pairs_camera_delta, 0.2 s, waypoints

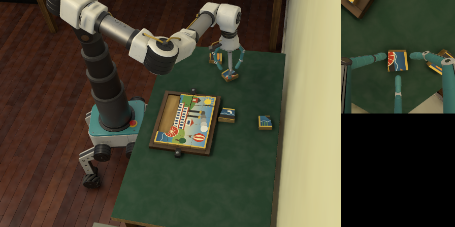R 247 -183 1789, 10 61 78, 1 -79 62, 61, tips 0 -37 199, 32 18 199, -33 19 200. Base. Camera 1354, -10 -61 -78

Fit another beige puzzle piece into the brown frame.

position x=+2 y=+9 z=+11 rotation rx=+0.0 ry=+0.1 rz=+0.2 grip=-3 thumb thumb_x=+0 thumb_y=+2 thumb_z=+0 index index_x=-2 index_y=-1 index_z=+0 middle middle_x=+3 middle_y=-2 middle_z=+0 | base forward=+0 left=+0 turn_left=+0.0
